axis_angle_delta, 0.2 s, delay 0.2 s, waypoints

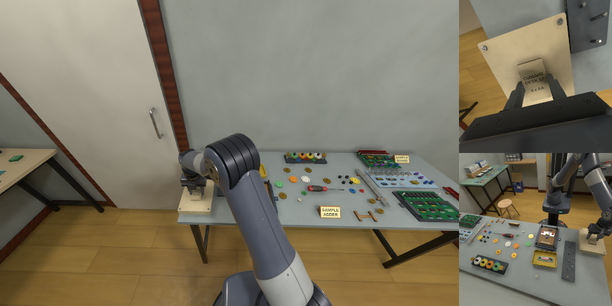R 481 323 869, 1 0 -100, 0 -100 0, 47. Base. Camera 27 156 1504, 77 1 -64, 2 -100 0

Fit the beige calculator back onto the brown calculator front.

position: 0.1 -6.0 5.0; rotation: 0.76 -0.65 -0.05 0.2; gripper: 3.8
base: 0.0 0.0 0.0
